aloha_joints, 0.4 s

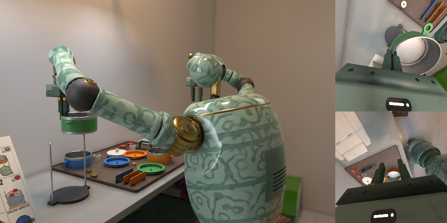R joints 150 59 -102 94 -129 153 64, 464 -354 308, -1 0 -100, -100 -1 1, 36. L joints 151 55 -113 80 -124 143 -94, 514 403 292, 0 1 -100, -88 -47 0, 3. Torso joints 201. Base. Camera -441 933 462, 65 -75 -14, -75 -66 1
[2.628, 0.968, -1.968, 1.402, -2.168, 2.489, -1.643, 0.03, 2.615, 1.026, -1.783, 1.644, -2.245, 2.677, 1.112, 0.33, 0.201, 0.000, 0.000, 0.000]

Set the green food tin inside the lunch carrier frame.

[2.586, 0.940, -2.013, 1.299, -2.118, 2.387, -1.976, 0.00, 2.616, 1.026, -1.783, 1.644, -2.245, 2.677, 1.112, 0.33, 0.201, 0.000, 0.000, 0.000]
